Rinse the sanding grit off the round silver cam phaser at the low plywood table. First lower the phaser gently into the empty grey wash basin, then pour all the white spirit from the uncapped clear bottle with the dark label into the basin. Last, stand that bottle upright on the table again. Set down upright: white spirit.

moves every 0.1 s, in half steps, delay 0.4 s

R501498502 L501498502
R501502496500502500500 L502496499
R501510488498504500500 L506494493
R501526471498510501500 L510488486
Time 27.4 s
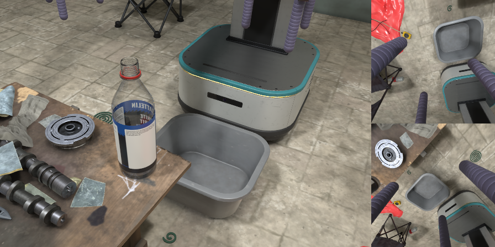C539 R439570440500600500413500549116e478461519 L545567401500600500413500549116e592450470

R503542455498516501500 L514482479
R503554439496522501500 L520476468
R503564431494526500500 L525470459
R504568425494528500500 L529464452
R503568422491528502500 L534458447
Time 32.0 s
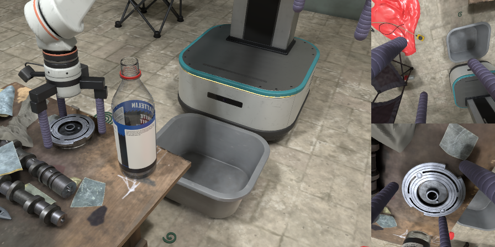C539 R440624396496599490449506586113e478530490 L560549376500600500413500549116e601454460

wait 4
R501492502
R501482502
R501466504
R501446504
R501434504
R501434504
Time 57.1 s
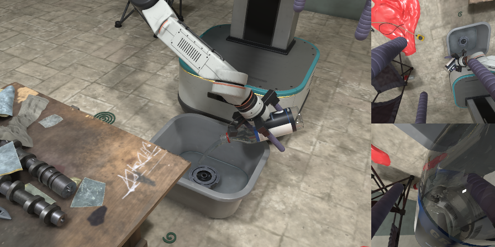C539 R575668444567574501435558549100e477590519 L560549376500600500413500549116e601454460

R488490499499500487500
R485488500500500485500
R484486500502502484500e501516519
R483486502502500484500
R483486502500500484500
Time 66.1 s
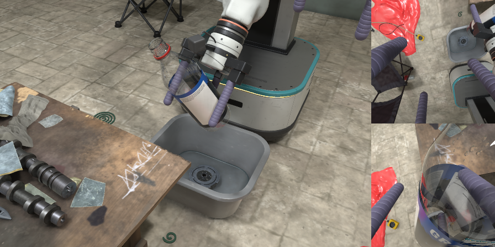C539 R504604386458576451411455506099e471533492 L560549376500600500413500549116e601454460

R452478463484490531500e507508498
R452488463483490529500
R455508464486490523500
R457524466489492518500
R465540475495496511500
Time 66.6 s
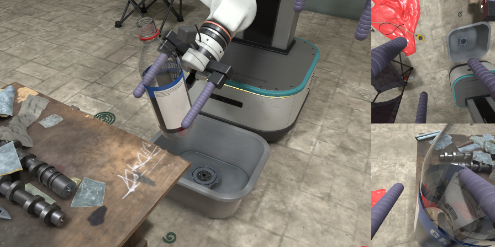C539 R489595374445554436427431505099e471530492 L560549376500600500413500549116e601454460

R475550483497498503500
R489546493
R496538501e515534498
R500526502500500500500e513532499
R501520502
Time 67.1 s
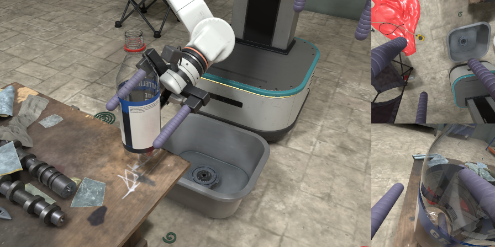C539 R477598364441535427442419508099e475535491 L560549376500600500413500549116e601454460

R500510502
R500504502
hold
hold
hold
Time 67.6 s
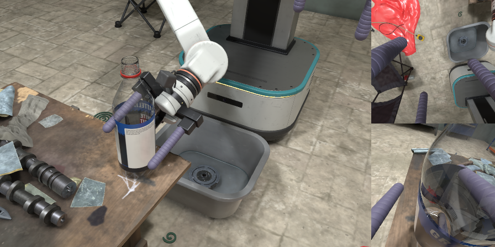C539 R475608362441534427443418508100e479542490 L560549376500600500413500549116e601454460

hold
hold
hold
R501504504498500500517
hold
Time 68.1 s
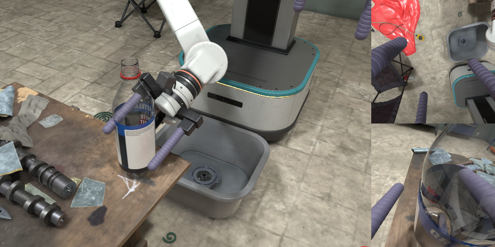C539 R475608362441534427443418508099e479542490 L560549376500600500413500549116e601454460

hold
hold
hold
hold
hold
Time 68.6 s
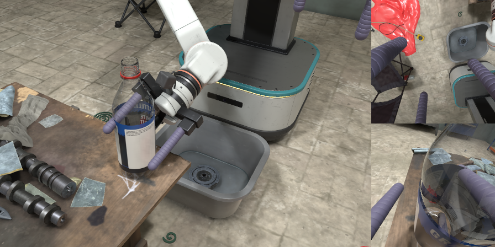C539 R475608362441534427443418508099e479542490 L560549376500600500413500549116e601454460

hold
hold
hold
R501496504
R506492510
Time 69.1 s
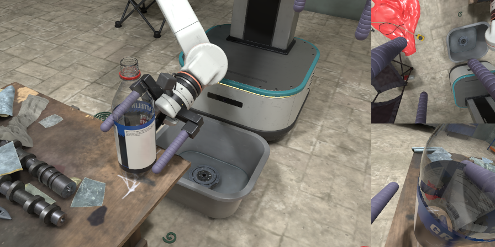C539 R475609363441534426442419508116e479542490 L560549376500600500413500549116e601454460

R516488520
R525484533
R532480543
R535476548
R540474553e475490510
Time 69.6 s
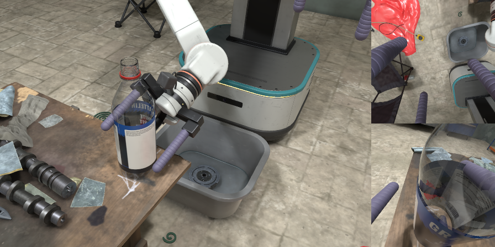C539 R476609363441534426443419508116e478541491 L560549376500600500413500549116e601454460

R543470558e477494509
R547468561e482490508
R548468562e484492508
R540474553
R530482538
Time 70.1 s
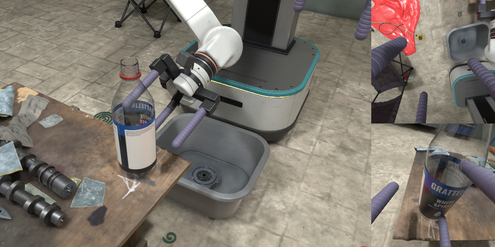C539 R486603376442534426442419508116e469536494 L560549376500600500413500549116e601454460

R517488523
hold
hold
hold
hold
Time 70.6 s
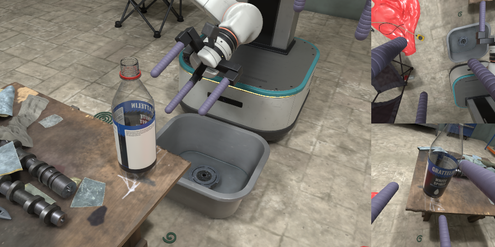C539 R497596390442534426442419508116e466534495 L560549376500600500413500549116e601454460

hold
hold
hold
hold
hold
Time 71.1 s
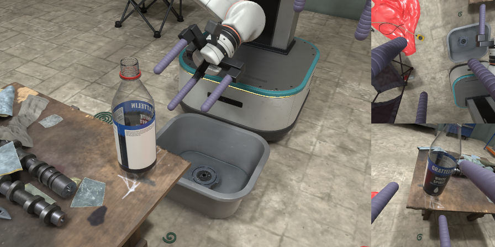C539 R497596390441534426442419508116e466534495 L560549376500600500413500549116e601454460

hold
hold
hold
hold
hold
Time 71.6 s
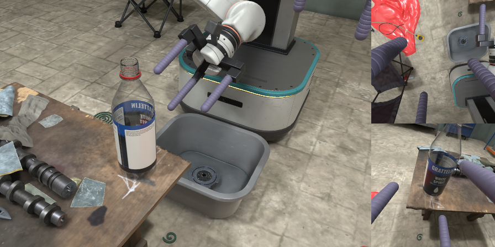C539 R497596390441534427442419508116e466534495 L560549376500600500413500549116e601454460

hold
hold
hold
hold
hold
